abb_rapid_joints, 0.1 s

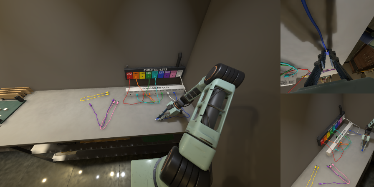R joints 41 59 13 99 25 51 -147, 435 -72 27, -6 63 -77, -100 -9 0, 14. Torso joints 416. Base. Head -4 44. Camera 2 129 756, 72 -5 -69, -7 -100 0
MoveAbsJ [41.0,59.1,13.5,99.2,24.9,50.6,-147.4], vmax, fine, tool0;
g_MoveTo 14.3;
Set_torso [415.9];
Set_base [0.0,0.0,0.0];
Set_head [-4.0,43.9];

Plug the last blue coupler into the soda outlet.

MoveAbsJ [41.6,57.1,13.8,100.8,25.4,50.7,-146.8], vmax, fine, tool0;
g_MoveTo 0.0;
Set_base [-0.1,0.0,0.0];
Set_head [-3.8,44.1];
